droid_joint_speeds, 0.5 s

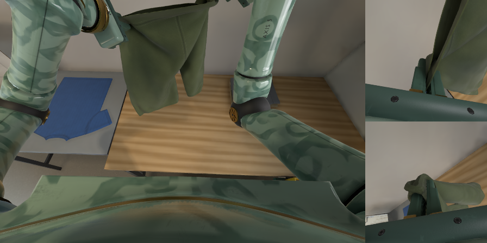R joints 57 -14 -9 108 129 139 171, 569 -79 1306, 77 27 -58, -16 -80 -58, 4. L joints 58 31 -36 130 76 -131 28, 509 168 1257, 83 -9 -56, -55 -36 -75, 4. Torso joints 435. Base. Camera 103 1 1454, 49 1 -87, 2 -100 0

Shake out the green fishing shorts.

[-0.07, 0.03, 0.15, 0.10, 0.18, -0.02, -0.02, 0.94, 0.16, 0.04, 0.08, -0.30, 0.02, 0.23, -0.74, 0.95, 0.000, 0.000, 0.000, 0.000]
